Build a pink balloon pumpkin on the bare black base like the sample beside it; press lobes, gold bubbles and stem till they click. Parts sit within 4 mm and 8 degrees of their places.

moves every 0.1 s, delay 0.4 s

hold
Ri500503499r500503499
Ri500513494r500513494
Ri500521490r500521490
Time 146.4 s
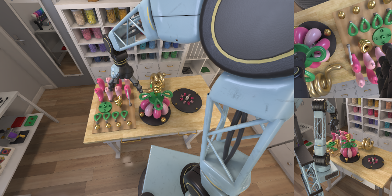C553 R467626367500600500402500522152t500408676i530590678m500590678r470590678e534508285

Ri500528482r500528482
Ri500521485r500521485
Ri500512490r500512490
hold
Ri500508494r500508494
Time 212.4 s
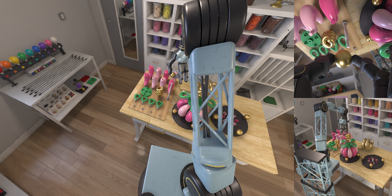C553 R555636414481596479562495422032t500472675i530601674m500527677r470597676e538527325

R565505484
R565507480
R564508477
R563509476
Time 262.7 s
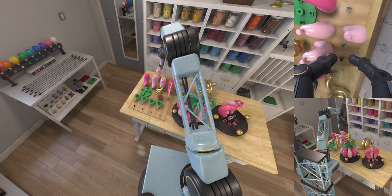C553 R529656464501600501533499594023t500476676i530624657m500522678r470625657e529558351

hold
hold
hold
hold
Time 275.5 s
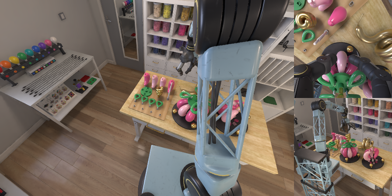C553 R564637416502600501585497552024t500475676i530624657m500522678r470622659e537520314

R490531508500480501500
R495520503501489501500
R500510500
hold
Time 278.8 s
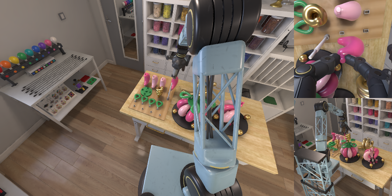C553 R558648422501600503554497584006t500483675i530598675m500512678r470603673e539523320

R542450474500531499500
R545456469499531500500
R547464465499531500500e508489476
R549474459499532499500
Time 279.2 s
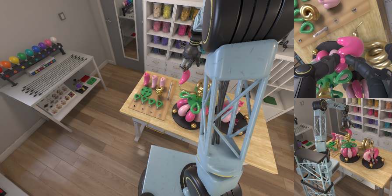C553 R572624415502600502583497556006t500483675i530594676m500512678r470601674e542516308

R549482453499532499500
R548491450499531499500
R548499448499531499500
R546507448499531499500
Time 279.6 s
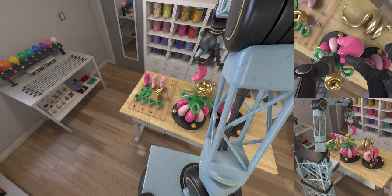C553 R590606403503600502599497514006t500484675i530594676m500512678r470601674e546510297

R546512447498530499500
R545517448498529499500
R545520450499528499500
R546523452499528499500
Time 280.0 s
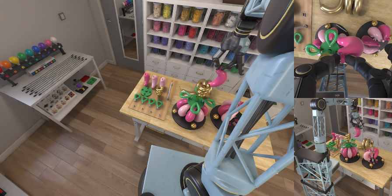C553 R610601383504600500595496470006t500484675i530594676m500512678r470601674e552506285

R546526453499528499500e503503511
R545530456499529499500
R544534460499531499500
R542539468498533499500
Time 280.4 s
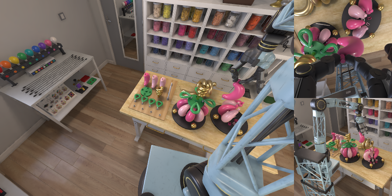C553 R629607361504600497574495433006t500484675i530594676m500512678r470601674e556504278

R539544477498534499500
R530547492498533499500
R521547503499532499500
R515546513499529499500
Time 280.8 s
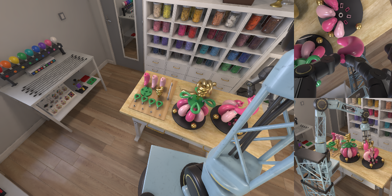C553 R648619343502600495539495408006t500484675i530594676m500512678r470601674e559506287

R510545520500526499500
R506540522500521499500
R502528518500513499500
R501515511500506499500
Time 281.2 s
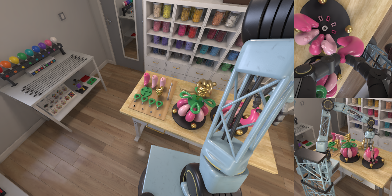C553 R661638338498600492492492401006t500484675i530594676m500512678r470601674e564517311

hold
Rt500514494m500478490
R499499500501500500500t500508497i500499501m500486495r500506496
Rt500507497m500487495
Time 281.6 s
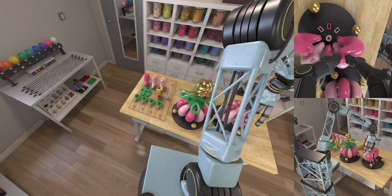C553 R664655346497600492462491408006t500484675i530594676m500512678r470601674e568529328

R500501500
R499503501499501500500i500500499
R498504501
R497504501499501499500
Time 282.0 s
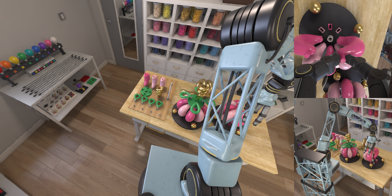C553 R664656347497600492461492408006t500483675i530594676m500513678r470601674e569530329

R498504500499501499500
R499504500
R500504500
R501505500
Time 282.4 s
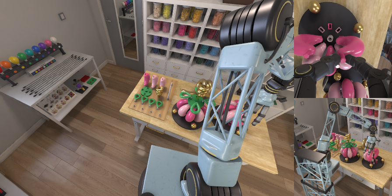C553 R664657347497600492460491409007t500483675i530593676m500513678r470602674e568530330

R500505500
R500506500t500508497m500485494r500506496
R500500500t500511496i500501500m500482492
hold
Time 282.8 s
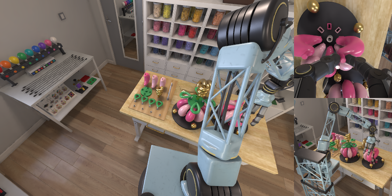C553 R663659347498600491459491409007t500483675i530594676m500513678r470602674e568531332

hold
hold
hold
hold
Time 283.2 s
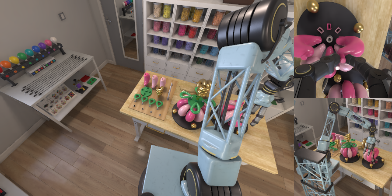C553 R663659347498600491459491409007t500483675i530594676m500513678r470602674e568532332

R500497500t500508498i500499501m500487495
R499495500
R500495500t500508497
hold
R500500500
hold
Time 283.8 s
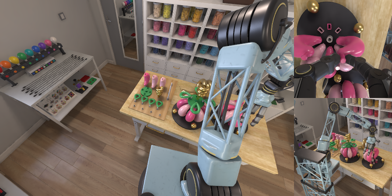C553 R663659347498600491459491409007t500483675i530595676m500513678r470602674e568531331

hold
hold
R501500500499500500500
R501501500
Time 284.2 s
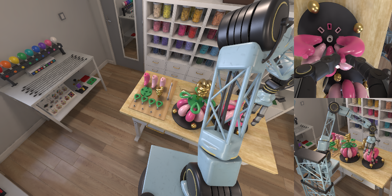C553 R663658347498600491459491409007t500483675i530594677m500513678r470602674e568531331

R500502500498500501500
R500503499
R500504499
R500505500
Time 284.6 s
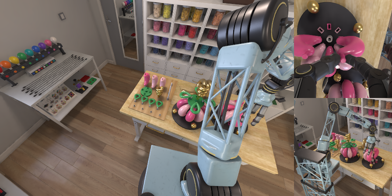C553 R663658347498599490459490409007t500483675i530594677m500513678r470602674e568531331

R500505500
R500505500
R500505499
R500505499
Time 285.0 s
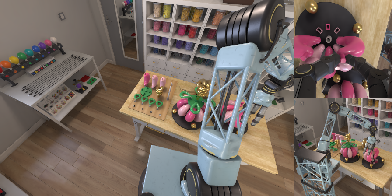C553 R663660347497599489459488410007t500483675i530594677m500513678r470602674e568533333

R500505500
hold
hold
R500500500t500509497m500484493
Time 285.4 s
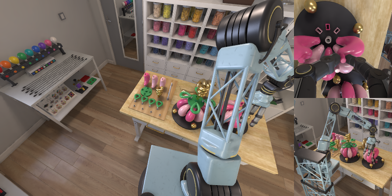C553 R663662347497599489459488410007t500483675i530594677m500513678r470602674e569533334

Rt500507497m500486494
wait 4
R499503500
R499505500
R500507500t500508497m500485494
R500510501t500510496i500501500m500482492
R499512501t500512495m500479491
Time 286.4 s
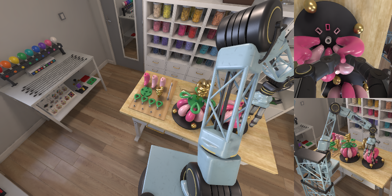C553 R664662347497599489459488410007t500483675i530594677m500513678r470602674e569534334

R499514501t500514494m500476489
R499515501t500515494m500473488
R499517501t500517493m500471487
R499518501501500500500
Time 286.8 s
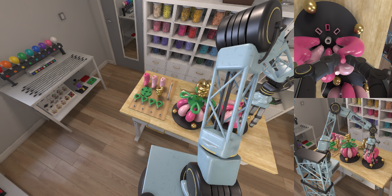C553 R664663347497599489459488410007t500483675i530594677m500513677r470602674e570534335

Ri500499500
hold
hold
R499512501t500508497m500485495r500503498
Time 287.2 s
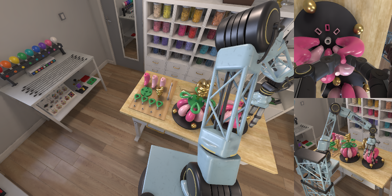C553 R664664347497599488459488410007t500484674i530595676m500514676r470602674e570535336

R499508500t500499500i500501500m500499500r500501500
R499504500m500500501
R499501500t500499500m500501500
R499500500t500499500
Rt500499500i500502499m500501500
Rt500496500i500505497m500504500r500504498
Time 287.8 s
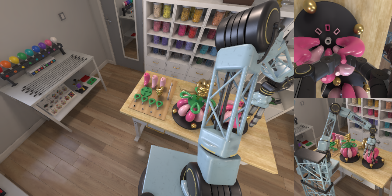C553 R664663347497599488459488410007t500484674i530594677m500514676r470601674e570535335

Rt500496500
R500499500
R500495500t500497501i500513493m500503501r500509494
R500489501i500516490r500515489
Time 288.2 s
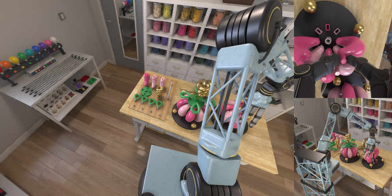C553 R663663347497599489459489410011t500482674i530595676m500516676r470603673e569534334

R497485502500498500500t500498501i500516490m500503501r500513490
R493483505500494500500t500498501i500514489m500502501r500507494
R481480512500487500500i500511492r500505496
R470477520501479500500r500506495
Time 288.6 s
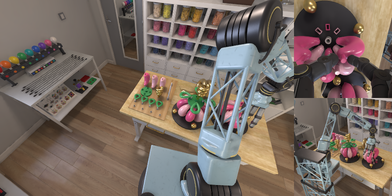C553 R663663347497599489459489410018t500478675i530602673m500519676r470606672e569534334

R458474527501471500500i500504497r500507494
R452473531501466500500r500505496
R449473534501463500500r500505496
R448474534501463500500
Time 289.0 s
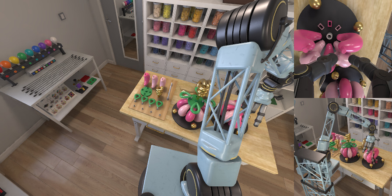C553 R660656349498599489467489406022t500476676i530620660m500522678r470614666e564529329

R448476534501463501500r500505496
R448479534500463501500r500504497
R447484535500462501500
R445489536501462502500
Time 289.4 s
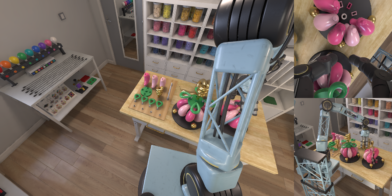C553 R641644362503600491513491401023t500476676i530625657m500522678r470619662e553519315

R444496537501463502500
R445501537501463502500
R444503537500462502500
R445503537500462502500
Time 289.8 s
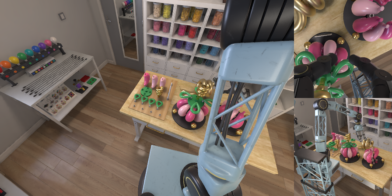C553 R619636376507600494563491423023t500476676i530624657m500522678r470624657e547513303

R445508536501463502500
R446513536501463502500
R447517536500463502500
R447520536500463502500e489514524
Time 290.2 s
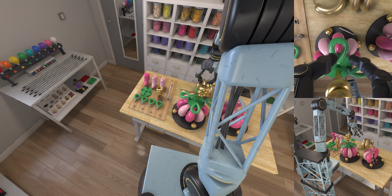C553 R593635393507600499596493474023t500476676i530624657m500522678r470624658e543513302

R447522535500463502500
R447522534500463501500
R449523534500463501500
R450524533500464502500
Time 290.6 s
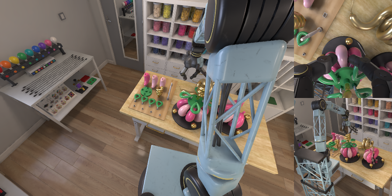C553 R570640408505600501596495528023t500476676i530624657m500522678r470624658e539517310

R456524530500469502500
R464521525500474501500
R476517517500483501500
R487512510500490501500
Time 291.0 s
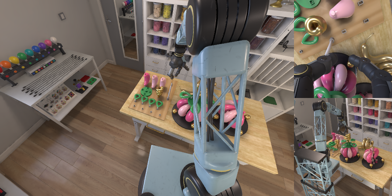C553 R550648421503600502572496569023t500476676i530624657m500522678r470624658e536523319

R496506504
hold
hold
hold
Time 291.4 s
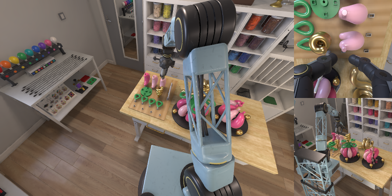C553 R534657431501600501541498591023t500476676i530624657m500522678r470624658e534531329

hold
hold
R501506500
R501512500t500502500m500499500
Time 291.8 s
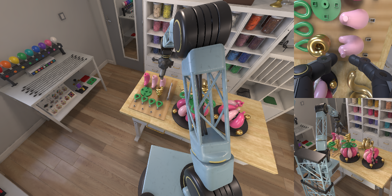C553 R533659432500600502538498593023t500476676i530624657m500522678r470624658e534532330

R501516500t500505500m500496500
R501514500
R501508500t500505500m500496500
Rt500505500m500496500
Rt500505500m500496500
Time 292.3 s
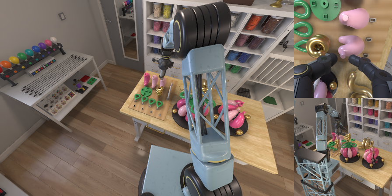C553 R533661432500600502538498593023t500476676i530624657m500522678r470624658e534533331

Rt500505500m500496500
Rt500501500m500500501
Rt500506497i500499501m500490496r500499500
Rt500513494i500495504m500479490r500496504
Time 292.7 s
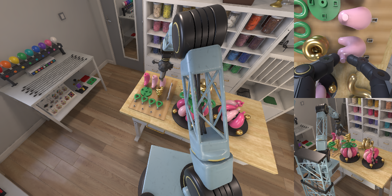C553 R533665432500600502538498593013t500481676i530624657m500518678r470624658e534534332

Rt500518491i500491507m500471485r500492506
Ri500492507m500473487r500492506
Rt500517492i500492506m500473487r500492506
Ri500492506r500492505
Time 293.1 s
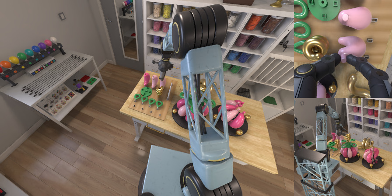C553 R533665432500600502538498592008t500484676i530624658m500516678r470622660e534534332

Ri500492505r500492505
R500495500i500492505r500492505
R500489500i500492505r500492505
R503483499500502500500i500492505r500492504
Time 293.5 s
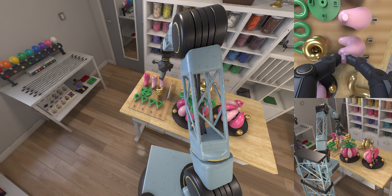C553 R533665432500600502538498592006t500485675i530613667m500514677r470612667e534534332

R507478498501503500500
R517470496501507500500
R527464493500512500500r500496502
R538457491500516500500
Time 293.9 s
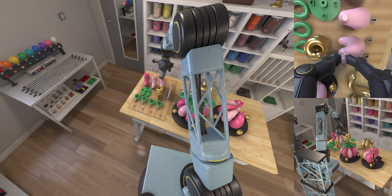C553 R533662432500600502538498592006t500485675i530605672m500514677r470603673e534534332

R544454489500518500500
R547453487500520499500
R548454485500520499500e510485479
R549457483500520499500e510486480
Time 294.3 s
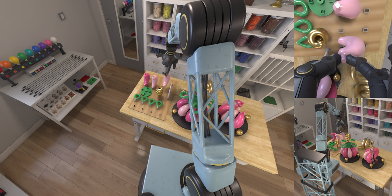C553 R542649430501600503550497587006t500485675i530600675m500514677r470597675e536528326

R550459481500520500500e512487480
R552463478499520500500
R553466475499520499500
R554472471500520499500
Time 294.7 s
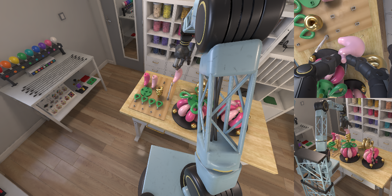C553 R561630425502600503572496569006t500485675i530600675m500514677r470595676e542521317

R555476467500520499500
R555481464500519499500
R555485464499519499500
R554488463499519499500
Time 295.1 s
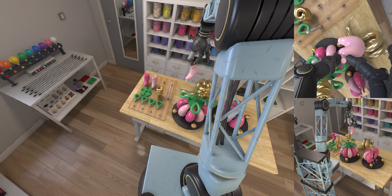C553 R586613414503600503591496542006t500485675i530600675m500514677r470595676e549514305

R556490463499520499500
R556493462500520499500
R556496463500520499500
R556500463499519499500
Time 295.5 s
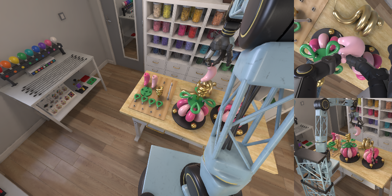C553 R609606399504600501599496515006t500485675i530600675m500514677r470595676e555510297

R556503463499519499500e510501504
R556507463499518499500e510502507
R555510463500518499500e513504509
R555513463500519499500
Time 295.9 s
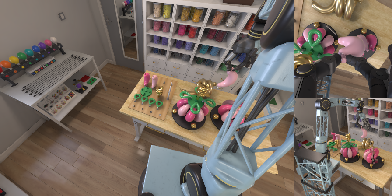C553 R629604385505600501599495490006t500485675i530600675m500514677r470595676e559508294

R554517463499520499500
R550525463499522499500
R544532465499523499500
R535542467500525498500
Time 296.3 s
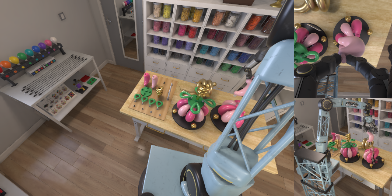C553 R653608370505600499593495464006t500485675i530600675m500514677r470595676e564510296

R523551472500526498500
R508559479499526499500
R497562486499525499500
R490557493499521499500
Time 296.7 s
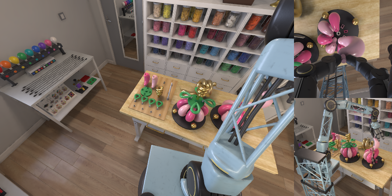C553 R673619355505600496577494436006t500485675i530600675m500514677r470595676e572514304

R487547497500516499500
R489532501500510499500
R493520503500505499500
R496509502
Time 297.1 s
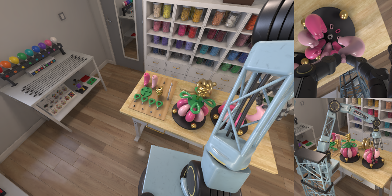C553 R676644346503600493548493413006t500485675i530600675m500514677r470595676e576521315

R498503501500501500500
R500499500
hold
hold
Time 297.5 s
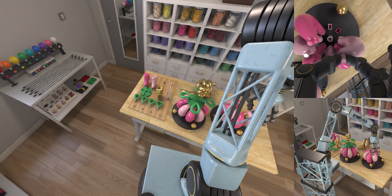C553 R672656347503600493536492407006t500485675i530600675m500514677r470595676e576525322

hold
R500501500
R499503500500499500500
R499504500
R499504500
R500504500
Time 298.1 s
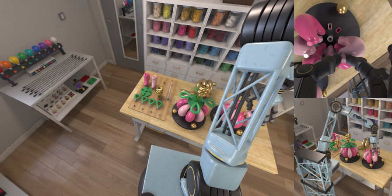C553 R672656347503600493536492407006t500485675i530600675m500514677r470595676e576525322

R500504500
R500504500
R499504500501500500500e500503503
R500505500
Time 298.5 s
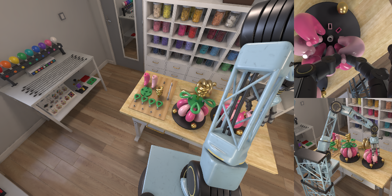C553 R672658347503600493536492407006t500485675i530600675m500514677r470595676e577526323

R500506500
R500506500
R500506500
R500504499
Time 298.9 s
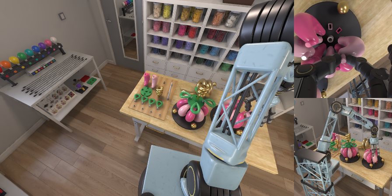C553 R671659347503600493536493407006t500485675i530600675m500514677r470595676e577527324

R500502499
hold
hold
R500503500
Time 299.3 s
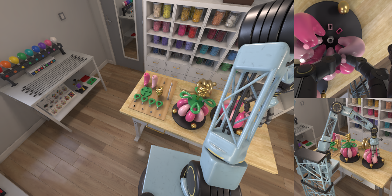C553 R672662347503600494536493407006t500485675i530600675m500514677r470595676e577528325

R500505500
R500506500
R500509500
R500511500
R499513500
